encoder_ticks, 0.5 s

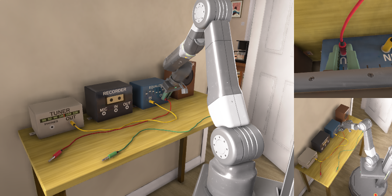R joints 46 33 87 19 30 -32, 450 -438 50, 48 -26 -84, 47 88 0, 12. Torso joints 290. Camera 75 657 446, 38 -86 -33, -91 -41 1
2570,2421,3036,2266,2390,1685,12,290

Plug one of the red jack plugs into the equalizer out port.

2569,2422,3035,2267,2391,1685,30,290
